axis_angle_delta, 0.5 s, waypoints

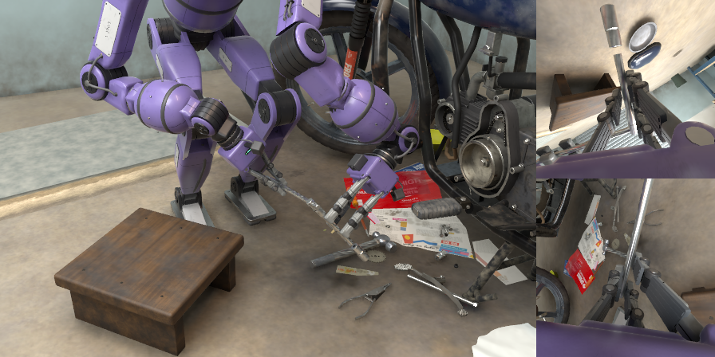R 369 31 293, 15 63 -76, 15 -78 -61, 9. L 559 96 280, 24 -77 -59, 93 2 35, 15. Camera 1525 -490 998, -81 35 -48, 39 92 0

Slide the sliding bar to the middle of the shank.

right position: 5.8 0.2 1.4; rotation: -0.19 -0.87 -0.46 0.7; gripper: 0.0
left position: -0.6 -0.2 0.0; rotation: -0.33 0.30 -0.89 0.7; gripper: 0.0
